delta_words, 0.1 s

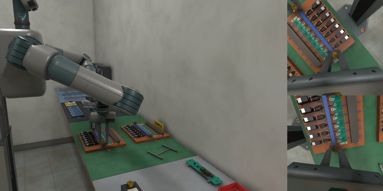R -213 520 1134, 0 100 -1, 100 1 9, 24. L -317 520 1353, -3 98 -21, -99 -1 11, 23. Base. Camera 565, 0 22 98, 100 -1 0

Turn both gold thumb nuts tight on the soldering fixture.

R left 1 down 1 away 1 cw 25 close 24 L left 2 cw 33 close 23 B500500500
